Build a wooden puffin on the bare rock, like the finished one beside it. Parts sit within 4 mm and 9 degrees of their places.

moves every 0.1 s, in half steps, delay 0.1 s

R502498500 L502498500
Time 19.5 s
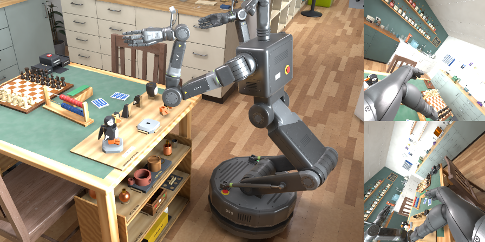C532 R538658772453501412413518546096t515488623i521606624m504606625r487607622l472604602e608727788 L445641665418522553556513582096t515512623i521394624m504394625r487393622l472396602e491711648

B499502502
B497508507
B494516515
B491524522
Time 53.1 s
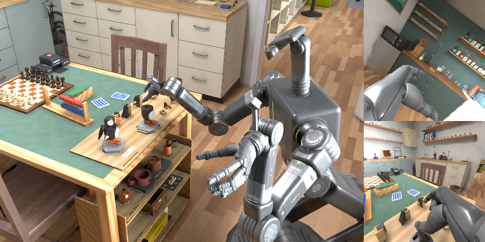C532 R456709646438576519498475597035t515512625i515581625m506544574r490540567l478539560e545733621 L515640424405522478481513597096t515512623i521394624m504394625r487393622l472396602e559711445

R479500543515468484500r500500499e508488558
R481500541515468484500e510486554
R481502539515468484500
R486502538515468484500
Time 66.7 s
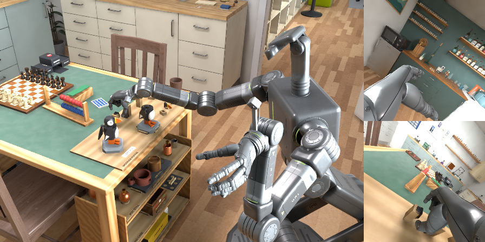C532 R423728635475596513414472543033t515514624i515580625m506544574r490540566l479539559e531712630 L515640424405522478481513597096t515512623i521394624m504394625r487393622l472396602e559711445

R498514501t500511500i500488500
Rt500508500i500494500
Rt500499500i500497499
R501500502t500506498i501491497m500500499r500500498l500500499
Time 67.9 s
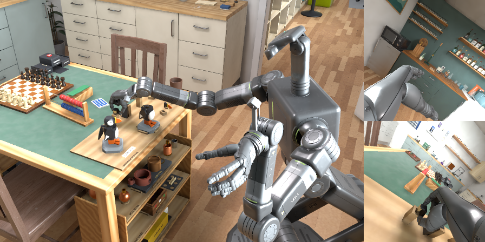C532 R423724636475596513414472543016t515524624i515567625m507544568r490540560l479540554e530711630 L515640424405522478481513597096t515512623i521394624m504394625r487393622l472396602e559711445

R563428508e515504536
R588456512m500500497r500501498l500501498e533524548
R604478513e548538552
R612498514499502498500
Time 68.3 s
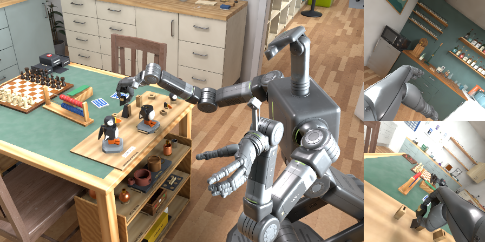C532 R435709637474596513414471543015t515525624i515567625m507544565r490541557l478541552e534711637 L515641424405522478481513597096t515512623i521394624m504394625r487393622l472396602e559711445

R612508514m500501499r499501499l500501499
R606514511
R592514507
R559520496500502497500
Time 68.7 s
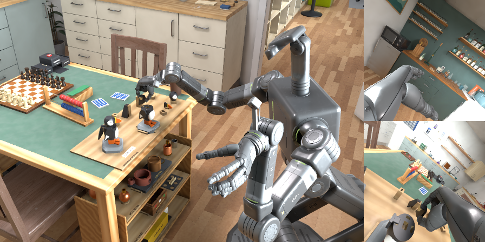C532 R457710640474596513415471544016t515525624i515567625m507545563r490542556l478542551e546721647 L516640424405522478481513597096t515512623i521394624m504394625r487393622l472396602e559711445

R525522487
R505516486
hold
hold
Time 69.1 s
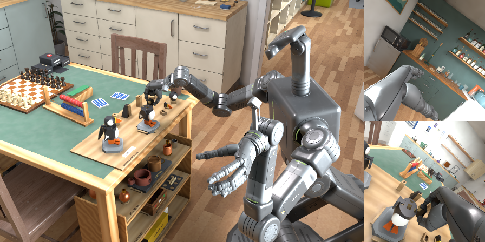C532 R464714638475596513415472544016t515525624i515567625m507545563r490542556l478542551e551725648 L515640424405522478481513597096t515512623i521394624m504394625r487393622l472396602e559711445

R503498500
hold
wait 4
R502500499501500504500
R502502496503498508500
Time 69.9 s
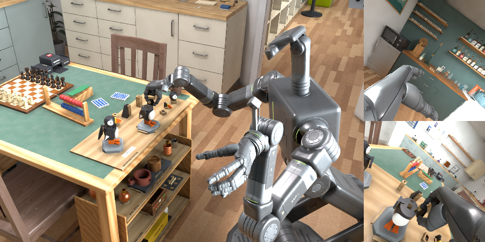C532 R464714638475596513415472544016t515525624i515567625m507545563r490542556l478542551e551725648 L515640424405522478481513597096t515512623i521394624m504394625r487393622l472396602e559711445

R504506495506498508500
R502506496505498506500
R500504497
R502502499501500502500
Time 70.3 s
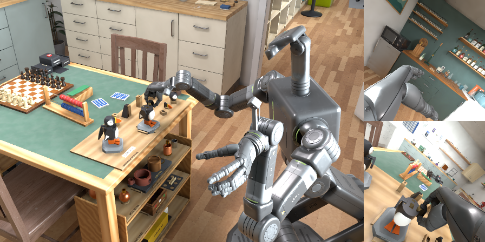C532 R464716637470594516416467542016t515525624i515567625m507545563r490542556l478542551e554727649 L515640424405522478481513597096t515512623i521394624m504394625r487393622l472396602e559711445

R503502500
R503502500
hold
R500500500
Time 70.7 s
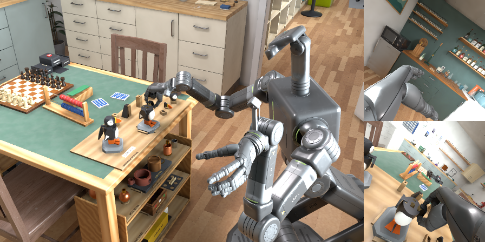C532 R464716637470594516416466542016t515525624i515567625m507545563r490542556l478542551e555727649 L515640424405522478481513597096t515512623i521394624m504394625r487393622l472396602e559711445

R500502500
R502502499
R503502500
R503506500
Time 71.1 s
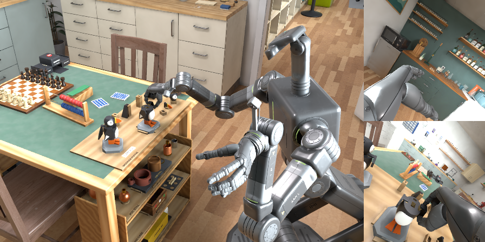C532 R464717637470594516416466542016t515525624i515567625m507545563r490542556l478542551e555727649 L515640424405522478481513597096t515512623i521394624m504394625r487393622l472396602e559711445

R503508500
R503510500
R502508499
Rt500516495r500501500
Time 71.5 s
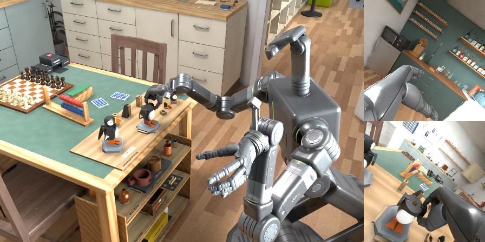C532 R464719637470594516416466542016t515525624i515567625m507545563r490542556l478542551e556728649 L515640424405522478481513597096t515512623i521394624m504394625r487393622l472396602e559711445

hold
hold
hold
hold
Rt500508498i501491498
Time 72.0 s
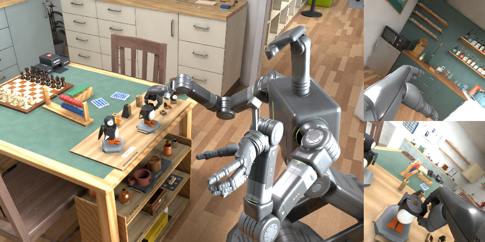C532 R464720637470594516416466542016t515525624i515567625m507545563r490543556l478542551e556729649 L515640424405522478481513597096t515512623i521394624m504394625r487393622l472396602e559711445

Rt501500500i500499500
Rt500499500i500501500
R501498502t500499500i500501500
Rt499498500i500502500
Rt500497500i500502500
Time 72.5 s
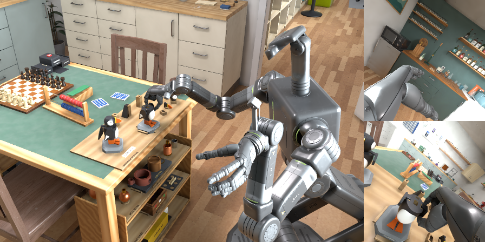C532 R464720637470594516416466542019t515523624i514569626m507545563r490543556l478542551e556729649 L515640424405522478481513597096t515512623i521394624m504394625r487393622l472396602e559711445

Rt500491500i500509499m500499504r500500503l500498503
Rt500493501i500509500m500499506r500499504l500499503
Rm500500506r500497505l501498506
Rm499500506r500498505l501499504
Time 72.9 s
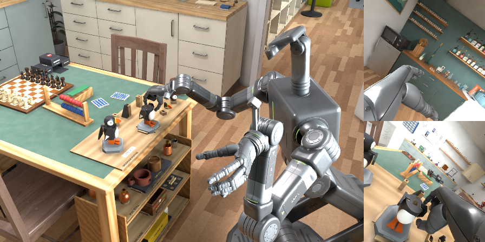C532 R464720637470594516416466542029t515516624i514577625m507544566r490542559l478541553e556729649 L515640424405522478481513597096t515512623i521394624m504394625r487393622l472396602e559711445

R504486499m499500505r500500504l500500503
R508466497i501500500r500501503l500500502
R511440494m500500502r500500502
R512420493498500501500t500501500i500499500r500499502l501499502e462464503
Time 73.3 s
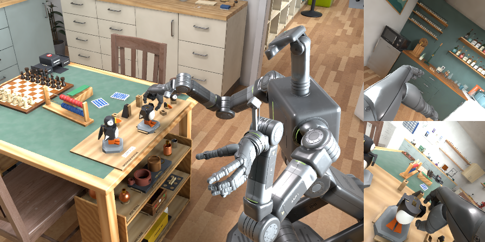C532 R465717637470594516416466542032t514515625i515579626m506544573r490541564l478540557e555728649 L515640424405522478481513597096t515512623i521394624m504394625r487393622l472396602e559711445

R493428508490498497500
R458458531480496493500t501506499i500494499
R428494548470496490500t500503500i500497500
R416520555467496489500t500504500i500496500
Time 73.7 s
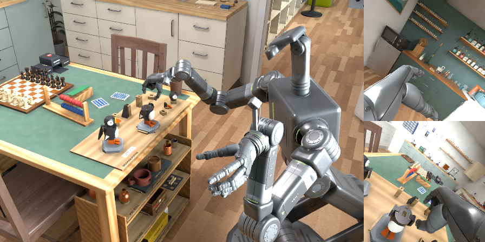C532 R462704638472596509415471543029t515517625i515577625m506544574r490540566l479539559e547720649 L516640424405522478481513597096t515512623i521394624m504394625r487393622l472396602e559711445

R413532557466496491500t501510499i501490499m500500498r500501498l500500498
R411536558466496491500t500503499i500496499m500500501r500501500l501500500
R416536555468496491500t500498500i500502500m500500501r500500501l500500501
R427538546472496493500
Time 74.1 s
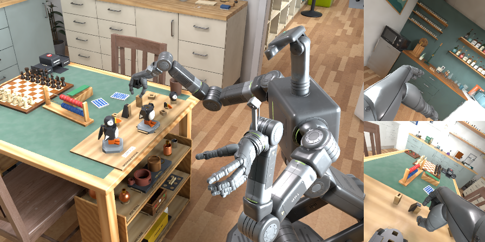C532 R444710649481597485412489546016t516525624i516569625m506544573r490541565l479539558e539712646 L515640425405522478481513597096t515512623i521394624m504394625r487393622l472396602e559711445

R448538531479498495500
R471536511
R490524500t500499500
hold
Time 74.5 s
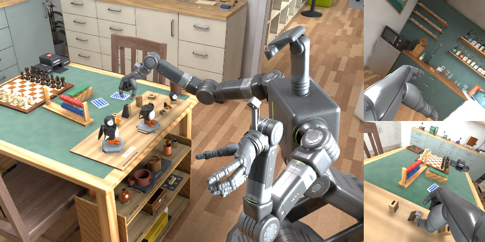C532 R433718655486594470410501544024t515520624i515574625m506544574r490540566l478539560e532703643 L515640425405522478481513597096t515512623i521394624m504394625r487393622l472396602e559711445

hold
hold
hold
R499514496
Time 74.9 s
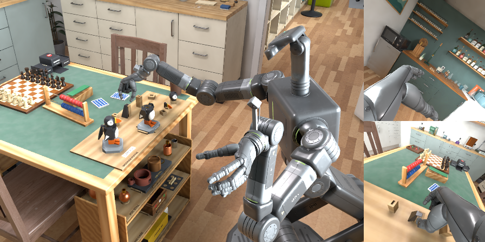C532 R433719655485594471411500545024t515519624i515574625m506544574r490540566l478539560e533704643 L515640425405522478481513597096t515512623i521394624m504394625r487393622l472396602e559711445

R497528492
R497538490
R498536491t500503500i500498500
R498534491t500508500i500493500
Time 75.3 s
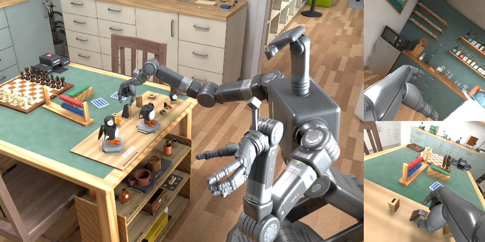C532 R432725654485594471411500545024t515520624i515574625m506544574r490540566l478539560e533706642 L515640424405522478481513597096t515512623i521394624m504394625r487393622l472396602e559711445

R500524493t500512500i500489500
R499512496t500511500i500489500
R500504497t500503500i500496500
Rt500504499i500496499m500500499r500500499l500500499
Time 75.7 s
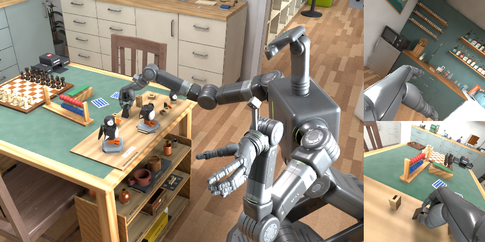C532 R431730652485594471411500545008t515530625i516563625m506544574r490540566l478539560e534709641 L515640424405522478481513597096t515512623i521394624m504394625r487393622l472396602e559711445

Rt501509497i501492497m500500497r500500497l501500497
Rt501505498i501495498
Rt500506498i501494498m500500497r500500497l501501497
Rm500500497r500500497l501500497
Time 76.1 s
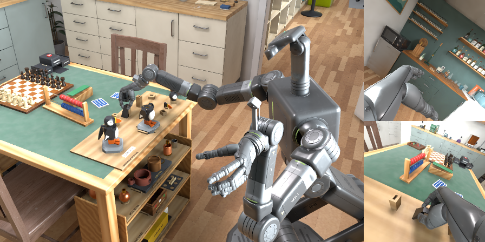C532 R431731652485594471411500545006t516531624i516562625m506544572r490540564l479539557e534709641 L515640424405522478481513597096t515512623i521394624m504394625r487393622l472396602e559711445

Rt500507499i500495499m500500497r500500497l500500498
Rm500500497r500500497l500500498
hold
R503498500m500500497r500501498l500501498
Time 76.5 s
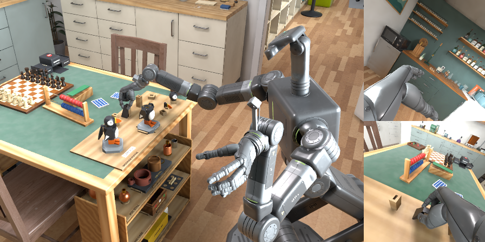C532 R431730652485594471411500545006t515532624i515562625m506544568r490540560l479539554e534709641 L515640424405522478481513597096t515512623i521394624m504394625r487393622l472396602e559711445

hold
Ri501494498m500500497r500501498
R502494499
R502480499m500501499r500501499l500501499
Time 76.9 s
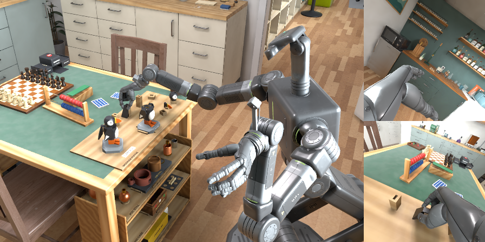C532 R431730652485594471411500545006t515532624i515562625m506544565r490541558l479540553e534709641 L515640424405522478481513597096t515512623i521394624m504394625r487393622l472396602e559711445

R502460499500502500500
R508446497498510501500
R511444492498520501500
R516462488500528500500
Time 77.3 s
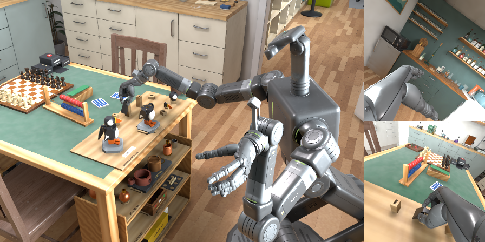C532 R432723652483594471413500549006t515532624i516562625m506545564r490542557l478541552e533707641 L515640425405522478481513597096t515512623i521394624m504394625r487393622l472396602e559711445

R518478484500534500500
R520488483500538500500t501508497i501492498m500500499r499501499
R520488483500538500500t501510497i501491498
R520488483500536500500t501511497i502489497
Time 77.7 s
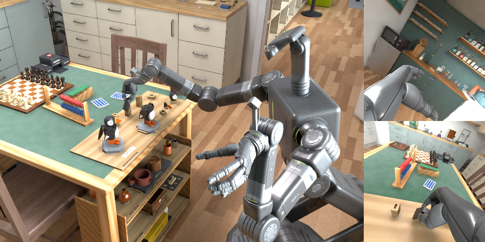C532 R435718649476594476427499569006t515532624i515562625m506545563r490542557l478541552e534710639 L515640425405522478481513597096t515512623i521394624m504394625r487393622l472396602e559711445

R520490483500538500500t501509497i502490497r500501499l500501499
R519490481500538500500t500505498i501494498
R520488483500538500500t500506498i500493498
R520488483500536500500i500494499l501499500
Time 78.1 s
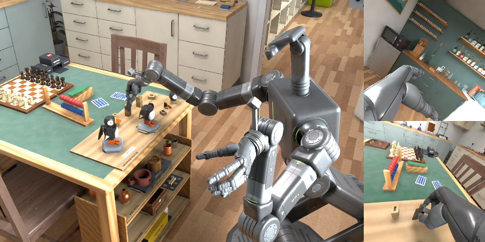C532 R438717646471594483449499586006t515532624i516561625m506545563r490543556l478542551e533713635 L515640424405522478481513597096t515512623i521394624m504394625r487393622l472396602e559711445

R518488484500536500500t501506499
R517490483500538500500t501507499i501494498
R520490483500538500500
R520490483499538498500i501493498m500500501r500500501l500500501
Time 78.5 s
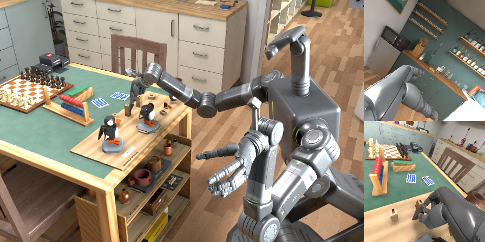C532 R442715643467594491473499596006t515532624i515562625m506545563r490543556l478541551e531713629 L515640424405522478481513597096t515512623i521394624m504394625r487393622l472396602e559711445

R518488484499538498500
R517488483500536500500
R518490484502536499500
R518488484502538499500e485478476
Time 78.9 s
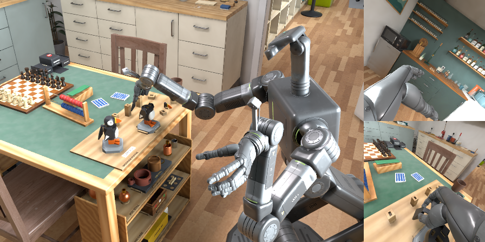C532 R445713640466594500499500600006t515532624i515562625m506545564r490543557l478541552e529711623 L515640424405522478481513597096t515512623i521394624m504394625r487393622l472396602e559711445

R518488484500538500500e483478470
R516488485498538501500e483484440
R518490484498536501500e485486416
R517492483500534500500t501508498i501491498e488480420
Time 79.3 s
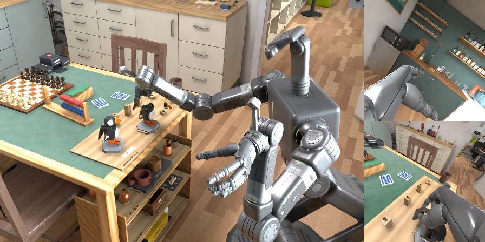C532 R448711637466594509526500596006t515532624i515562625m506545564r490543557l478541552e525708615 L515640424405522478481513597096t515512623i521394624m504394625r487393622l472396602e559711445

R516496485502530499500t501510497i502490497m500500499r500500499l500500499e490480436
R513508490502520499500t501508498i501491497e496492458
R511516494500512500500t501507498i501493497e503506478
R509514498i501493498l501500500
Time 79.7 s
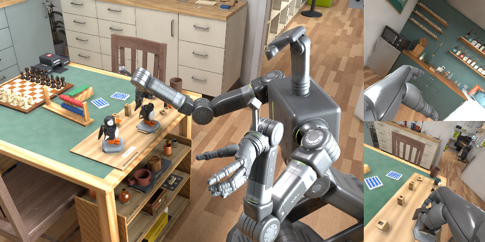C532 R451712634469594515543500590006t515532624i515561625m507545563r490543556l478541551e524705602 L515641424405522478481513597096t515512623i521394624m504394625r487393622l472396602e559711445

Rm500500501
hold
hold
hold
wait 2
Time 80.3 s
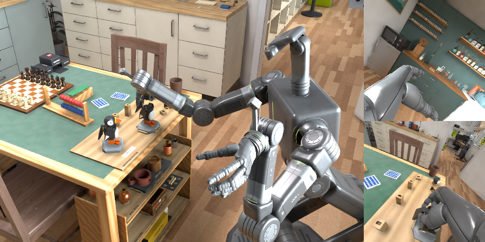C532 R452713634469594516545500589006t515532624i516562625m507545564r490543556l478541551e524707601 L515640424405522478481513597096t515512623i521394624m504394625r487393622l472396602e559711445

R503500500
R504502499502500499500
R506506498
R504504499502498499500
R503504500
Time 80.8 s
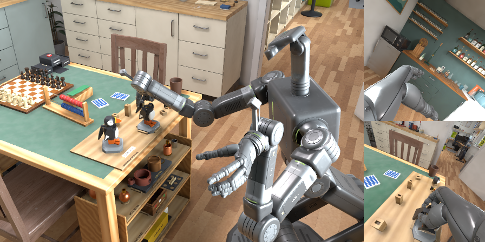C532 R452714633470594516545499589006t515532624i516562625m507545564r490543556l478541551e525707601 L515641424405522478481513597096t515512623i521394624m504394625r487393622l472396602e559711445

R503502500
R503502500
R503502500
R501502502
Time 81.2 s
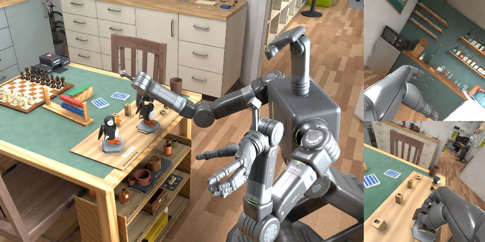C532 R453715633470594516544498590006t515532624i516562625m507545564r490543556l478541551e525708601 L515641424405522478481513597096t515512623i521394624m504394625r487393622l472396602e559711445

R501502502
R501502502
R504502502
R504504502
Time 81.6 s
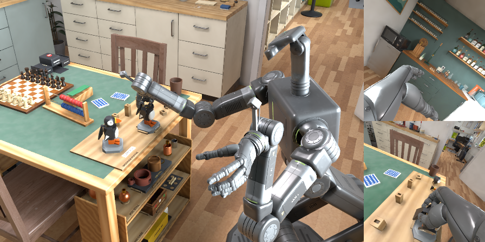C532 R452716633470594516544498590006t515532624i516562625m507545564r490543556l478541551e525709601 L515641424405522478481513597096t515512623i521394624m504394625r487393622l472396602e559711445

R501506502
R501508502
R501510502
R503508500
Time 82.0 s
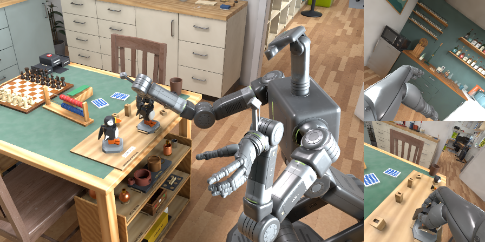C532 R453717633470594516544498590006t515532624i516562625m507545564r490543556l478541551e526709601 L515641424405522478481513597096t515512623i521394624m504394625r487393622l472396602e559711445

hold
hold
hold
hold
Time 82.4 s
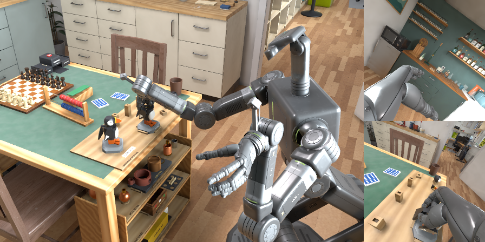C532 R453718633470594516544498590006t515532624i516562625m507545564r490543556l478541551e526710601 L515641424405522478481513597096t515512623i521394624m504394625r487393622l472396602e559711445

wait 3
Rt500503499i500496499
Rt499500500i500499500
Rt500499500i500501500
Rt500499500i500502500
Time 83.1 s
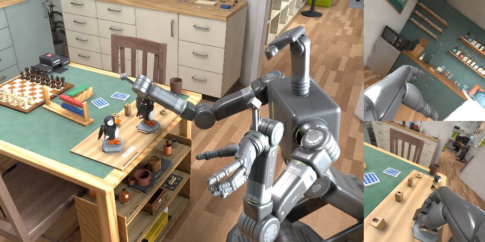C532 R453718633470594516544498590007t515531624i515562625m507545564r490543556l478541551e526710601 L515641424405522478481513597096t515512623i521394624m504394625r487393622l472396602e559711445

Rt500498500i500502500
Rt500497500i500503500
Rt501492500i500507500m500500502r500499502l500500502
Rm500501504r500498506l500499503
